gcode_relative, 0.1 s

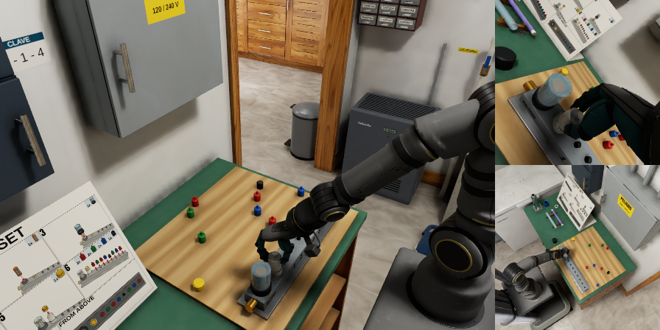R 402 123 917, -1 0 -100, 98 20 0, 25, tips 10 18 104, 18 55 105, 3 56 105. Base. Camera 113 639 1579, 47 -68 -57, -83 -55 -2

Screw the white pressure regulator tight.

G91 G1 X0.0 Y0.2 Z0.7 A-0.1 B0.0 C-2.3 S10.2
